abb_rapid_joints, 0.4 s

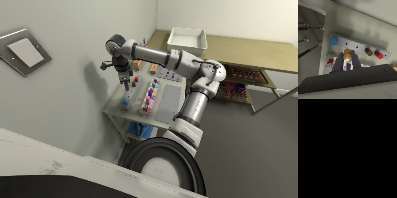R joints 23 99 -77 114 -77 98 -28, 596 249 138, 1 0 -100, 86 51 1, 23. Torso joints 540. Camera 242 20 544, 59 16 -79, 27 -96 0
MoveAbsJ [23.3,99.1,-77.1,114.3,-76.7,97.7,-27.8], vmax, fine, tool0;
g_MoveTo 23.0;
Set_torso [539.9];

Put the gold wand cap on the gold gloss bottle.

MoveAbsJ [30.6,99.8,-75.1,111.4,-75.3,99.7,-87.8], vmax, fine, tool0;
g_MoveTo 18.9;
